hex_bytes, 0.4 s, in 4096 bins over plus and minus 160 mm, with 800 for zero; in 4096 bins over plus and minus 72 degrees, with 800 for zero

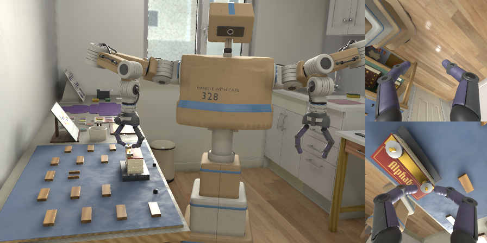R -200 417 1321, 0 100 0, -89 0 45, 31, tips 0 -24 130, 0 23 130. L 475 367 1181, 0 100 0, 80 0 -60, 68, tips 0 43 146, 0 -42 147. Base. Camera 518, 1 22 97, 100 -3 0

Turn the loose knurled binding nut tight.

8038048267FE802319D6680084D7FF8007D480F80080080080080080075B800800800800800800800800800
